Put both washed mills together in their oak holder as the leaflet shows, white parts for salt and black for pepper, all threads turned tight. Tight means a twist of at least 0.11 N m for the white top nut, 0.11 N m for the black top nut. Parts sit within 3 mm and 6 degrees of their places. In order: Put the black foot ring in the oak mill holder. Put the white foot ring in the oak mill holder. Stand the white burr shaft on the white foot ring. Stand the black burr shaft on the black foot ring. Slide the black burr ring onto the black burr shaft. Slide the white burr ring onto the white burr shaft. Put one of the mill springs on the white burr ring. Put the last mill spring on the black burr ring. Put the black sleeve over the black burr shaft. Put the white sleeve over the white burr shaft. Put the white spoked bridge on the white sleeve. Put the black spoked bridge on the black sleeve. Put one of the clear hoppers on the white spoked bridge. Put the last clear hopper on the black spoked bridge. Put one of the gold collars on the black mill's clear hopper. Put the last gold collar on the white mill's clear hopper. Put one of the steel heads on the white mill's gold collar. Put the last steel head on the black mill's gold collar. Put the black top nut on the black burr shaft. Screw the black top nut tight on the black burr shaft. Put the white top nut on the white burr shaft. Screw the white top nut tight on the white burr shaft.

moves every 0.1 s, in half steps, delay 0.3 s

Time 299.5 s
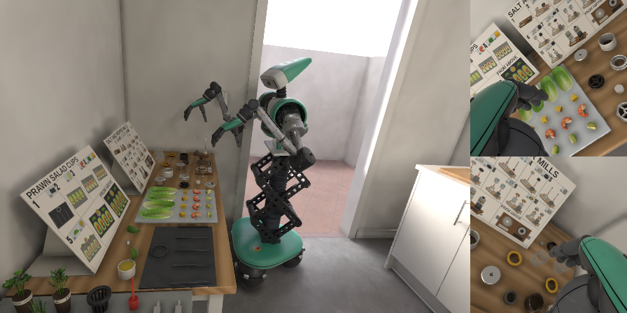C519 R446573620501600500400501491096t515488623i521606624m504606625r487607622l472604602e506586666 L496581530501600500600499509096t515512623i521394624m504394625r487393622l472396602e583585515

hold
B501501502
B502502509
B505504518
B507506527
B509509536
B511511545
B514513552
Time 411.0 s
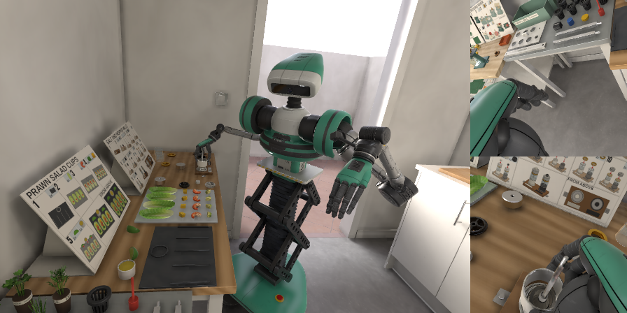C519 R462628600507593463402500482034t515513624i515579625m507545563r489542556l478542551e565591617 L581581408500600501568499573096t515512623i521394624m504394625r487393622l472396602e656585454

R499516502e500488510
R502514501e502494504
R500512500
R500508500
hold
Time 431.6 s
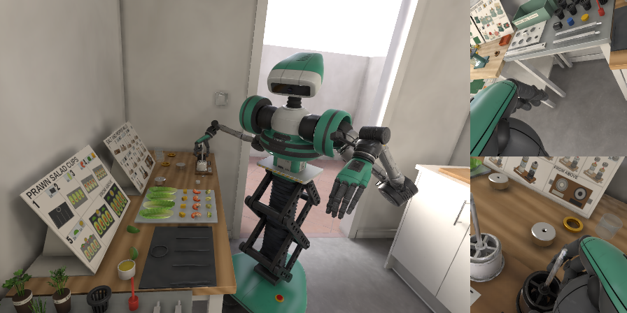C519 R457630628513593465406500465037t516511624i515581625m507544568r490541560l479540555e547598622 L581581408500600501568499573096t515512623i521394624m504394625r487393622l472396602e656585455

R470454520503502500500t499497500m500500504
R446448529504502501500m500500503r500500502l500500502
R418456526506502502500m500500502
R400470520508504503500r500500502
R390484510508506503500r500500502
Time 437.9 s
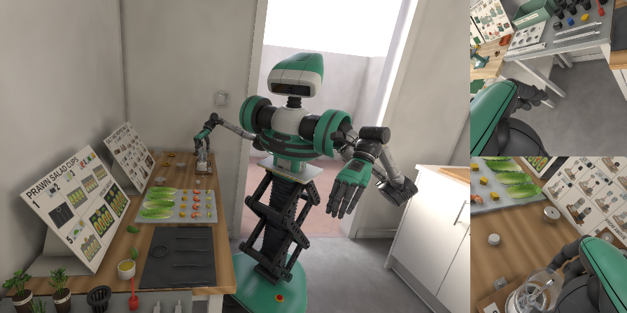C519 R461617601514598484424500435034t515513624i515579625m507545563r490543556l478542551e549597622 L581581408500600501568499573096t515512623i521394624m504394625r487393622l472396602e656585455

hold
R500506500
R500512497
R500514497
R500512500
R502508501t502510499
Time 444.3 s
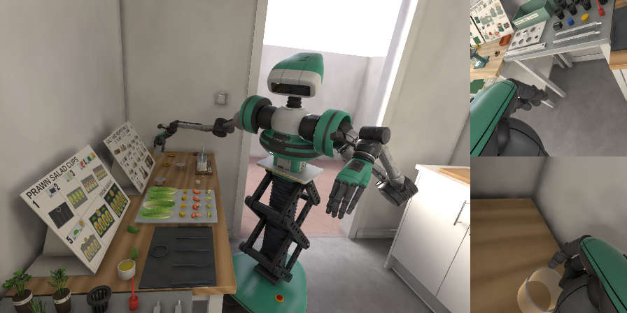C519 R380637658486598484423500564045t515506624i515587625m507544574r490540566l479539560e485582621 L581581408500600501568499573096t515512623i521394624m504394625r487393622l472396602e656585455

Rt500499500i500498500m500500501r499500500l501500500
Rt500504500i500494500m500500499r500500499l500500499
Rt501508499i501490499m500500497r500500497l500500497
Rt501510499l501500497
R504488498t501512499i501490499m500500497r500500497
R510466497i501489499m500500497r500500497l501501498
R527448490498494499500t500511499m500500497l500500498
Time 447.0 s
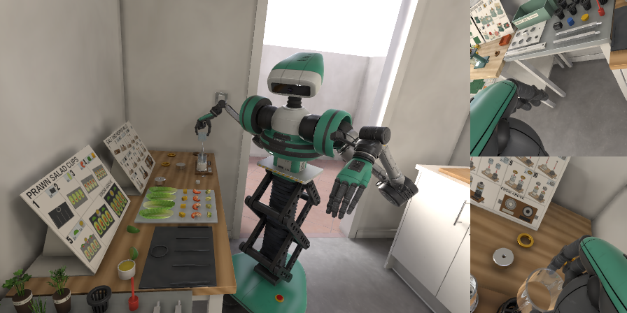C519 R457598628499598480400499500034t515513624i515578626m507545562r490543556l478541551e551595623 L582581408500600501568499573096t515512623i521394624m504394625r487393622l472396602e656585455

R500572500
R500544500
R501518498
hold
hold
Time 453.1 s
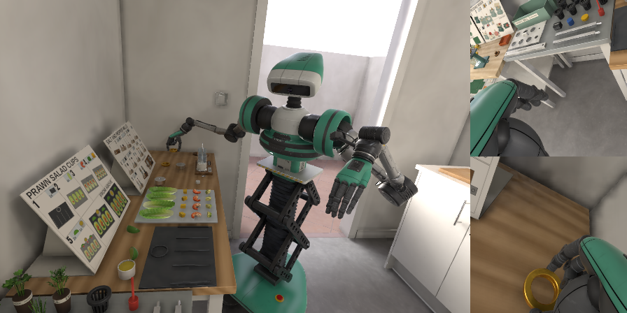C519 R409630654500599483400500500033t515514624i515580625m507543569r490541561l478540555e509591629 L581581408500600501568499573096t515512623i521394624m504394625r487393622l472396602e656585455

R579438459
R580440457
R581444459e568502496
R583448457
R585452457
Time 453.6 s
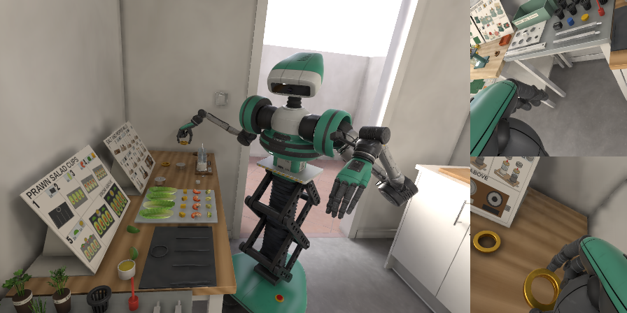C519 R429613643499599484400499500033t515514624i515580625m507543568r490541561l478540555e529594629 L581581408500600501568499573096t515512623i521394624m504394625r487393622l472396602e656585455

R587456455
R580472457
R567492465
R544518478
R520548490
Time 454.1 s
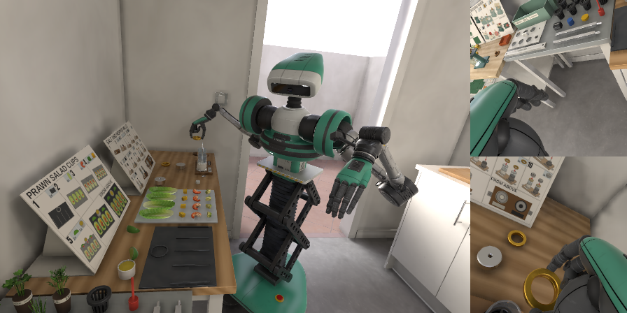C519 R452602631499599484400499500033t515514624i515580625m507543568r490541561l478540555e547596624 L581581408500600501568499573096t515512623i521394624m504394625r487393622l472396602e656585455

R504562495
R498556499
R500538500
hold
R500504500
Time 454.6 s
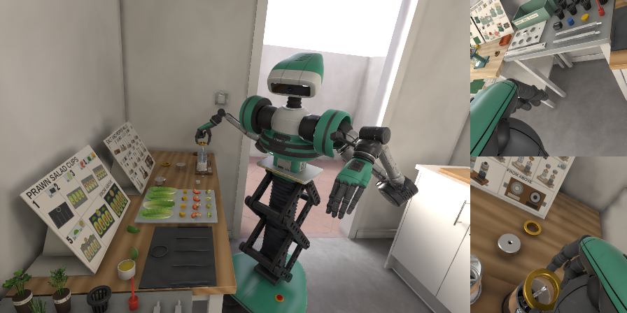C519 R457611628500599483400500499033t515514624i515580625m507543568r490541561l478540555e554599618 L581581408500600501568499573096t515512623i521394624m504394625r487393622l472396602e656585455

R500500500
hold
R500502500
R503508500
R503514500
R501514498
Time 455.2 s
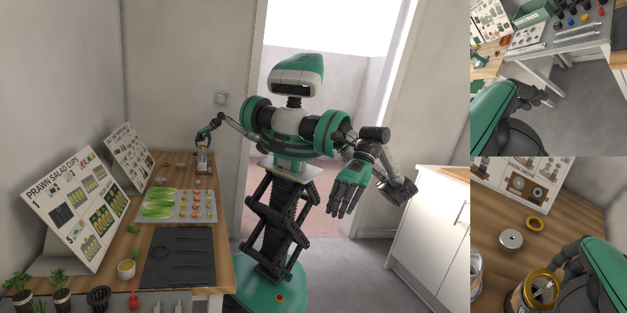C519 R457615628500599483400500499033t515514624i515580625m507543568r490541561l478540555e555600615 L581581408500600501568499573096t515512623i521394624m504394625r487393622l472396602e656585455

R500508500
R500504500
hold
hold
R500498500t499503500i500497500
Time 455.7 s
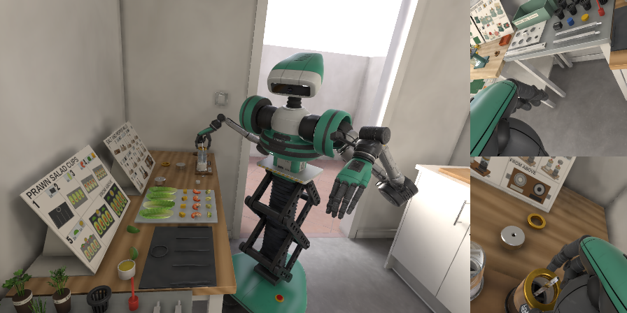C519 R458618628500598483400500499033t515514624i515580625m507543568r490541561l478540555e556601614 L581581408500600501568499573096t515512623i521394624m504394625r487393622l472396602e656585455

Rt500501500i500499500
Rt500499500i500501500
R500498500t500499500i500501500
R500496500t500498500i500502500
R499492502t500497500i500503500
R500482507t500494500i500506500m500500501r500500501l500500501
R498474516500498500500t500494500m500500503r500500502l500500502
R486466532500492500500m500500504r500499503
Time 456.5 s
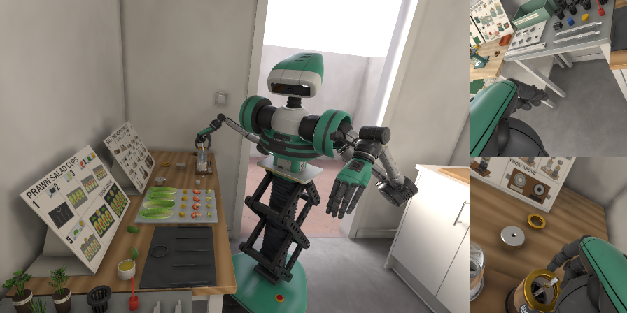C519 R458617628500599483400500499036t515512624i515582625m507543568r490541561l478540555e555601614 L581581408500600501568499573096t515512623i521394624m504394625r487393622l472396602e656585455

R469466542500486500500m500500504r500499503l500500502
R443478532500478500500r500500502
R423496512500470500500r500500502
R413512489500466500500l501500501
R412524474500464500500m500500501
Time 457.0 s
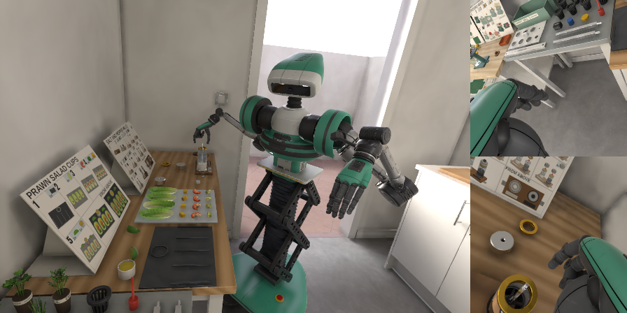C519 R451609636502598483401500489045t515506624i515587625m507543573r490540564l478540558e546596624 L582581408500600501568499573096t515512623i521394624m504394625r487393622l472396602e656585455

R414534465502462501500
R417540460500462503500l500499501
R421544458500464503500
R424546458502464501500
R427550455502464501500
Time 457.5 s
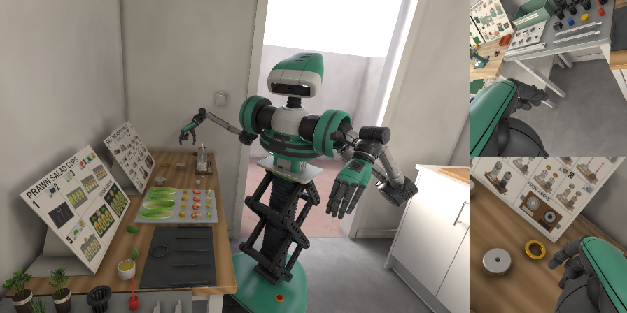C519 R431615630508598484409501460045t515506624i515587625m507543574r490540566l479540559e527593630 L581581408500600501568499573096t515512623i521394624m504394625r487393622l472396602e656585455

R428554453500464503500
R432560454500466503500
R440562457499470502500
R457556470500480503500
R476546482
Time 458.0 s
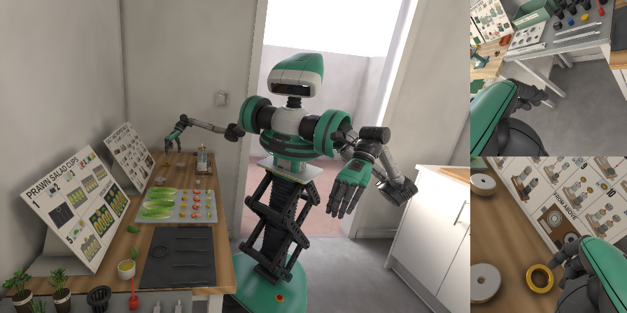C519 R409630618513598488429500429045t515506624i515587625m507543574r490540566l479539560e499588627 L581581408500600501568499573096t515512623i521394624m504394625r487393622l472396602e656585455

R492528491502498501500
hold
hold
R500500500
R500502500
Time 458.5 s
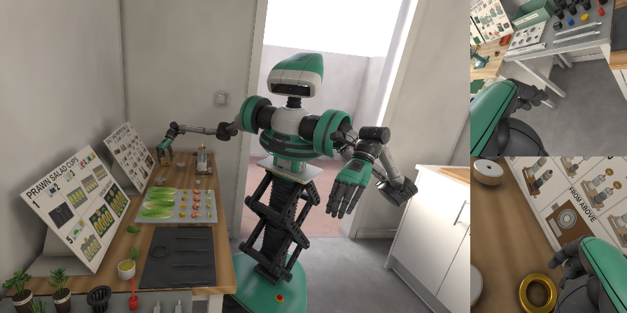C519 R403640613514598489436500423045t515506624i515587625m507543574r490540566l479539560e490587622 L581581408500600501568499573096t515512623i521394624m504394625r487393622l472396602e656585455

R501510498
R502518497
R500520497
R498518499
hold
hold
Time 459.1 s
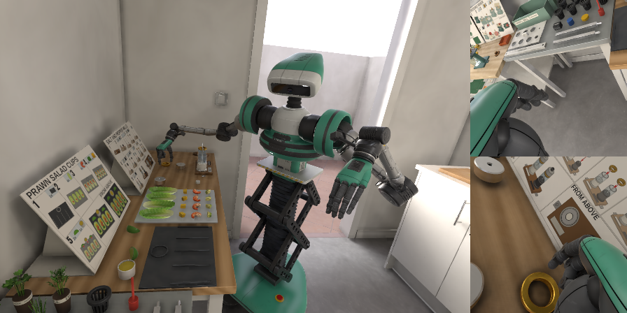C519 R403642613514598489436500423045t515506624i515587625m507543574r490540566l479539560e490588621 L581581408500600501568499573096t515512623i521394624m504394625r487393622l472396602e656585455

hold
R500500500
Rt500503500i500497500
Rt500509500i500491500
Rt500502500i500498500
Rt500505500i500496500m500500498r500500499l500500498
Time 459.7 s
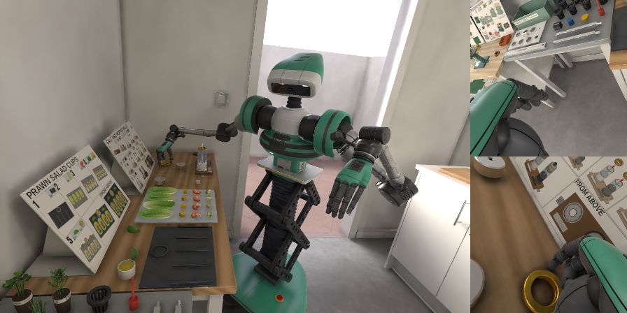C519 R403644613513599489436500423045t515506624i515587625m507543574r490540566l479539560e490589621 L581581408500600501568499573096t515512623i521394624m504394625r487393622l472396602e656585455

Ri500496500m499500500r500500501l501500500
Rt500504500
Rt500504500i500496500m500500501r500500501l500500501
Rt500503500r500500499
R502496501t501504500i501496500m500500497r500500497l500500498
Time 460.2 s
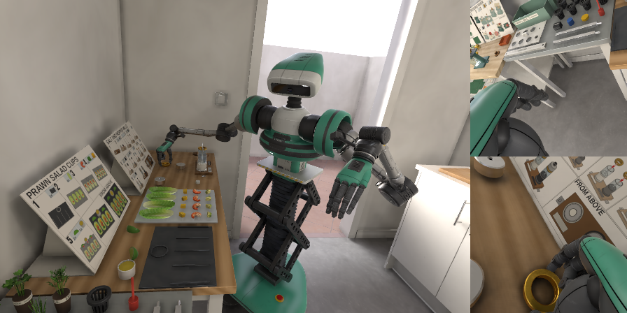C519 R403644613513599489436500423034t515513624i515579625m506543574r490540566l479539560e490589621 L581581408500600501568499573096t515512623i521394624m504394625r487393622l472396602e656585455

R504480501t501505500i501495500
R511460498m500500497r500500497l501500497
R530440493t500505500m500500497
R551428489498502499500
R567426488498504499500r499501498l500501499
R574428485500504500500e574508525
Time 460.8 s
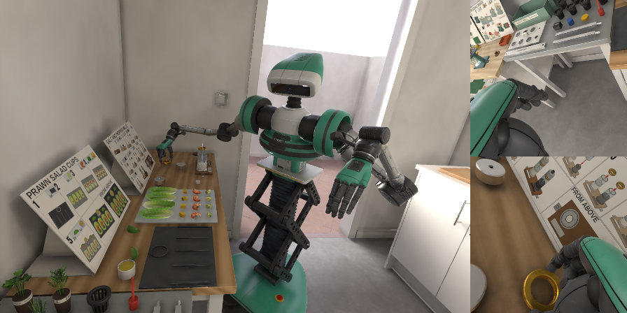C519 R406637612513599489436500423033t515513624i515579626m506543570r491540563l479539557e494589624 L581581408500600501568499573096t515512623i521394624m504394625r487393622l472396602e656585455

R578432483500504500500
R580436483498504499500
R583440483498504496500
R586442482498504496500
R587446481
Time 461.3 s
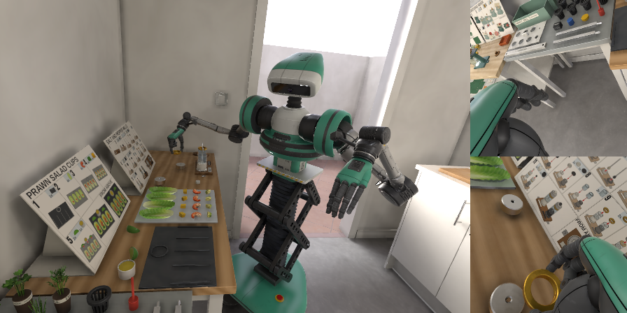C519 R425618608511599489433500426033t515513625i515579626m506543569r490541561l479540556e514592629 L581581408500600501568499573096t515512623i521394624m504394625r487393622l472396602e656585455

R589448482498502499500
R590454480498504499500
R587464481
R575484484
R557506488500500497500
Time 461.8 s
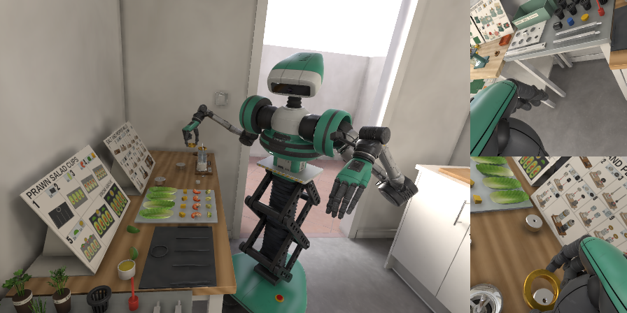C519 R446605604511599488431500428033t515513625i515579626m506543569r490541561l479540556e528594629 L581581408500600501568499573096t515512623i521394624m504394625r487393622l472396602e656585455

R530534493
R510556497
R500560500
R500548500
R500526500
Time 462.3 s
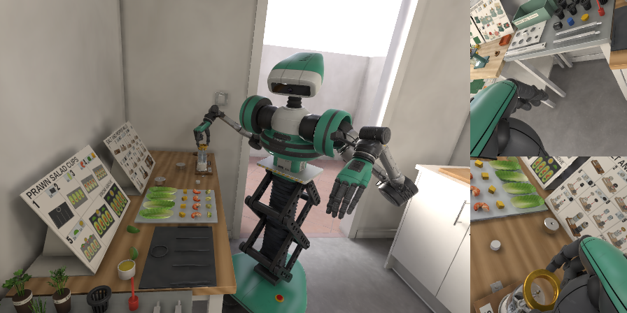C519 R461608601512599488430500429033t515513625i515579626m506543569r490541561l479540556e544598623 L582581408500600501568499573096t515512623i521394624m504394625r487393622l472396602e656585455

hold
hold
hold
R500506500
R501512498
R501514498
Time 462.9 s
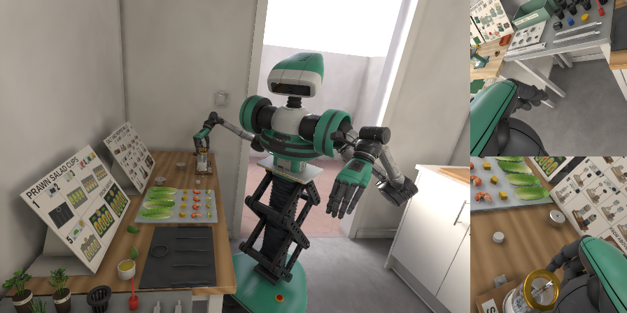C519 R461615601512598488430500429033t515513625i515579626m506543569r490541561l479540556e546599621 L581581408500600501568499573096t515512623i521394624m504394625r487393622l472396602e656585455

R500512500
hold
hold
hold
Rt500502500i500498500
